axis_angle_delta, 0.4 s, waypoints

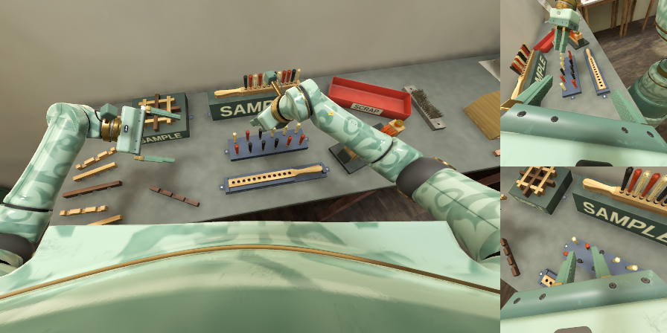R 494 -30 198, 43 45 -78, 74 -67 2, 30. L 391 208 241, 8 -89 -44, -92 11 -38, 110. Camera 85 -1 678, 45 -1 -90, -1 -100 0

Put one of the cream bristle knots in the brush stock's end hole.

right position: 1.6 3.7 -2.1; rotation: -0.34 0.02 0.94 4.3
left position: 0.0 0.0 0.0
